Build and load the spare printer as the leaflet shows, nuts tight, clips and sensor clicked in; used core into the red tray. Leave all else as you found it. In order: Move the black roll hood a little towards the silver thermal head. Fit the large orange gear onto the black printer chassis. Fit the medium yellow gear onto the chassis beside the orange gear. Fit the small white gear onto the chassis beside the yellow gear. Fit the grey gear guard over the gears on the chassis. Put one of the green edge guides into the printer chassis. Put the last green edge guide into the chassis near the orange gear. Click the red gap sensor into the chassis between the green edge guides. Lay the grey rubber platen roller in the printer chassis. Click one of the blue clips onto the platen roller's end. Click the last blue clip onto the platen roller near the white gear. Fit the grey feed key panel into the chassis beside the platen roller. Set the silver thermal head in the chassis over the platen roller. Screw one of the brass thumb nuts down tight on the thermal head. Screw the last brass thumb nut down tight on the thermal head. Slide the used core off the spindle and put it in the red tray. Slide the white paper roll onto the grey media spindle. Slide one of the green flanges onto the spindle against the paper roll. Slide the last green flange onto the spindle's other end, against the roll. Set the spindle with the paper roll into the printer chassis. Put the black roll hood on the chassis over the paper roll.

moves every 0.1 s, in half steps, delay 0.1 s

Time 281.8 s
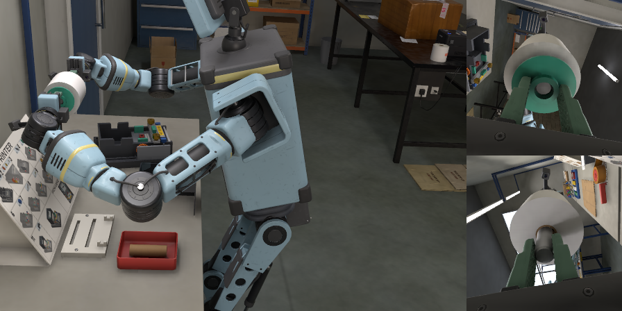C526 R386651654505496400501600496021e446676746 L387649617494503600500400503035e457671531

Le502498499
hold
hold
hold
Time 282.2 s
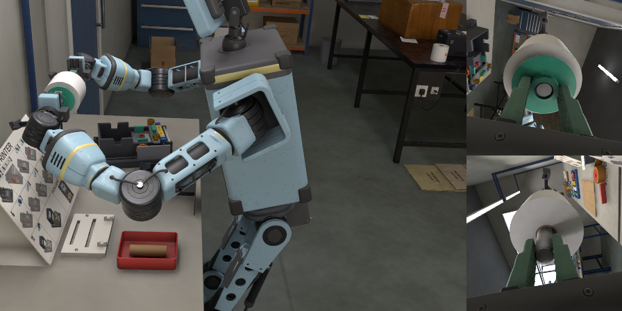C526 R386651654505496400501600496021e446676746 L387649618493503600500400503035e457671531

hold
L502498499
L500498497
hold
hold
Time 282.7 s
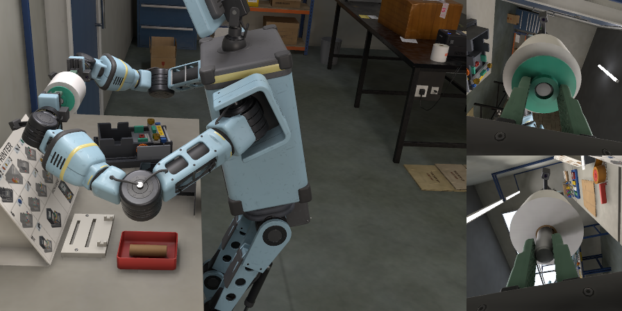C526 R386651654505496400501600496021e446676746 L387649617494503600500400503035e457671531

hold
L502498512
L500500521
L499500527
L498500525
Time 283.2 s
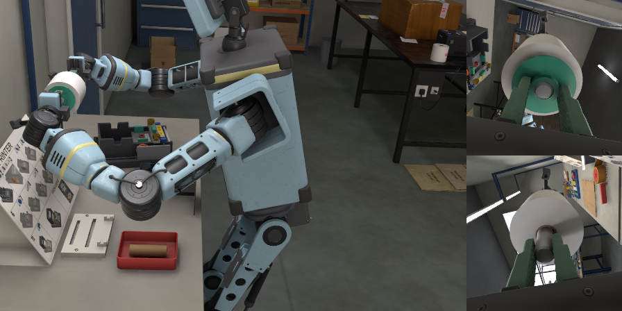C526 R386651653505496400501600496021e446676746 L387649620494503600500400503035e456671532

L499500524
L501500520
L500500513
hold
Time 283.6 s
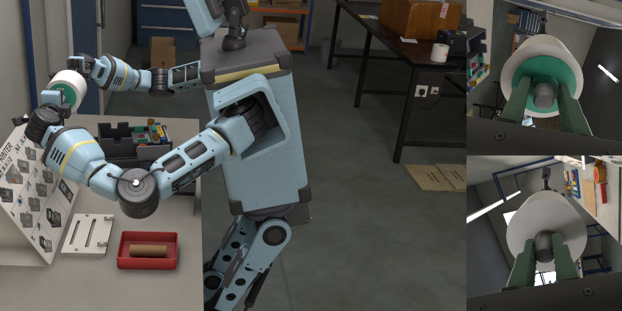C526 R386651654505496400501600496021e446676746 L387649624494503600500400503034e455672535

hold
hold
L500500500500498500510
L500500500500498500507
hold
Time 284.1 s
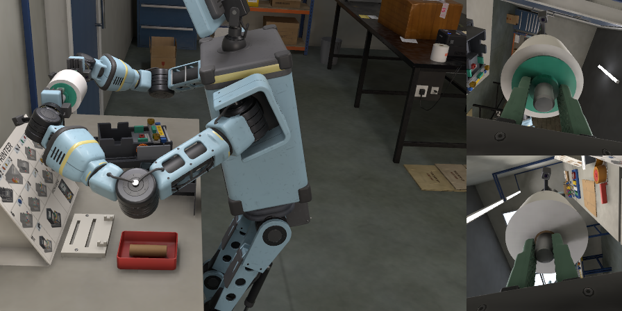C526 R386651654505496400501600496021e446676746 L387649625493502600500400502034e454672535

hold
hold
hold
hold
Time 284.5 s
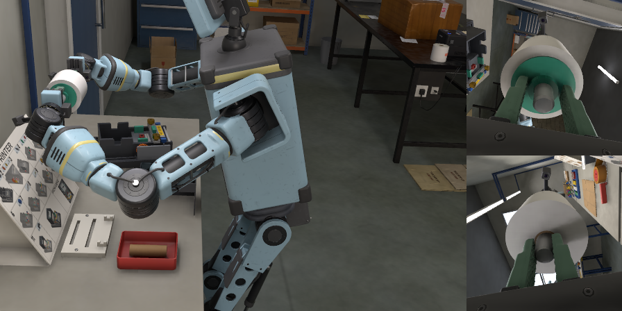C526 R386651654505496400501600496021e446676746 L387649625493503600500400502041e455672535

hold
L503498495
L505498485
L504500483
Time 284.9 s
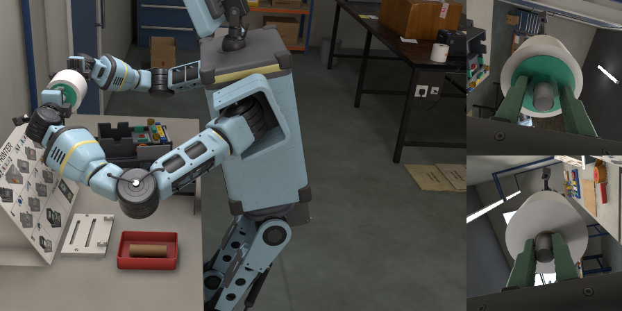C526 R386651654505496400501600496021e446676746 L387649624493503600500400503041e455672534

L502500490
hold
hold
L501500502500500500460
L501500502500500500460
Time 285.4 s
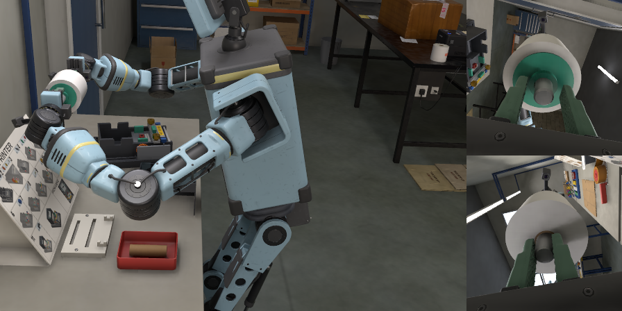C526 R386651654505496400501600496021e446676746 L387649622493503600500400503041e456672533

L500500500498500501465
hold
L500500500500500500500
hold
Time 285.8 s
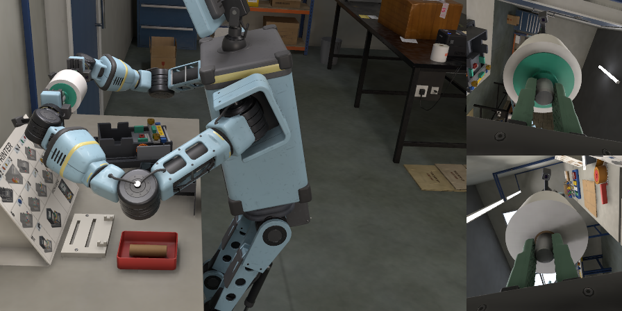C526 R386651654505496400500600496021e446676746 L387649622493503600500400503020e456672533

hold
R502498499500500500537
hold
hold
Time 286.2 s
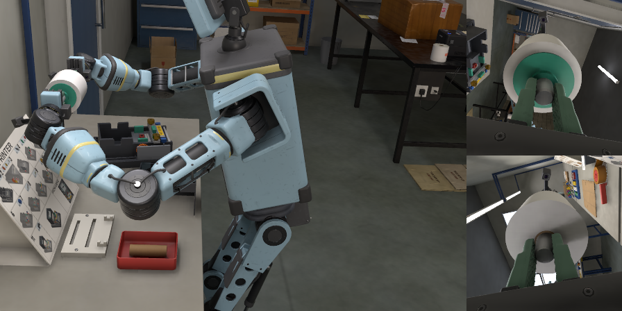C526 R386651654505497400500600497021e446676746 L387649622493502600500400502020e456672533

hold
hold
hold
hold
